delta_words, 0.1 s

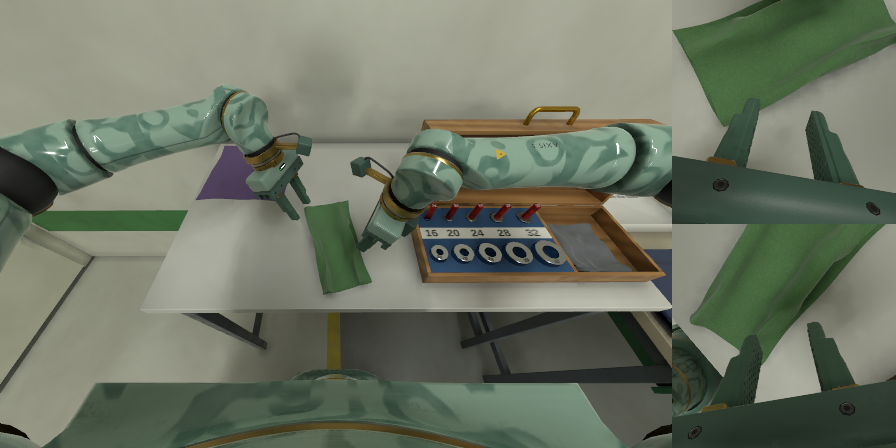R 64 386 245, -28 95 11, 43 2 90, 40. L -83 386 324, 36 92 -15, -40 1 -92, 41. Base. Head 0 54. Camera 479, 0 81 58, 100 0 0

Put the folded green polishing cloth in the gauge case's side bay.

R left 3 up 1 away 10 tipaway 1 ccw 8 tipleft 2 open 3 L right 1 near 10 tipnear 1 ccw 7 tipright 2 open 3 B500500500 E500500
